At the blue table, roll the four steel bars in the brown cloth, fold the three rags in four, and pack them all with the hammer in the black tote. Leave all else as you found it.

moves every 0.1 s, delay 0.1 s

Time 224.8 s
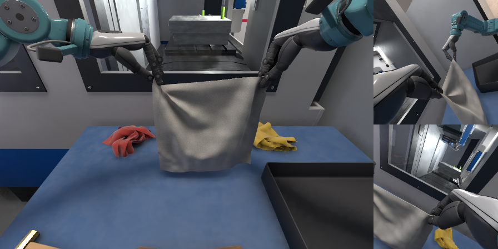C535 R545535343468594511500488599000t516540625i522549625m504544624e612530278 L485535343548587511424547456000t512454625i521450626m504448625e396534284 E500536

R500502512499501498500 L499502512509512507500
R499502512 L499502512509512507500
R499502513500500498500 L499502512509512506500
R500502513500500498500 L498502512509512506500
R500501513499500498500 L498502512509512506500
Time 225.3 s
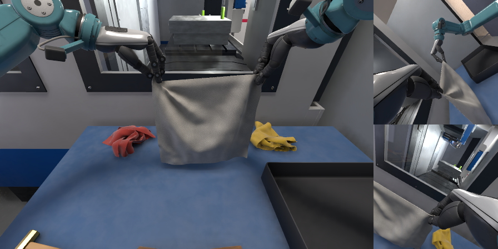C535 R545536350471595510501489599000t516540625i522549625m504544624e608530282 L484536350541590516412543482000t512455625i521450626m504448625e405534290 E500536

R500502512 L499501512509512506500
R500502511500501499500 L499502511508510506500
R500502509500501499500 L499501508507508505500
R500500506 L499501506505506504500
R500500505500500499500 L499500504504504503500
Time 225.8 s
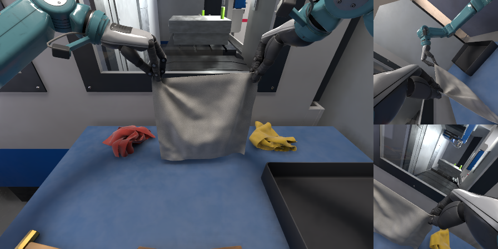C535 R545537355473596509501491600000t516540625i522549625m504544624e605529284 L483537355536591522407536505000t512454625i521450626m504448625e413532294 E500536

L500500502
hold
L499500501500500500500
hold
L500500500
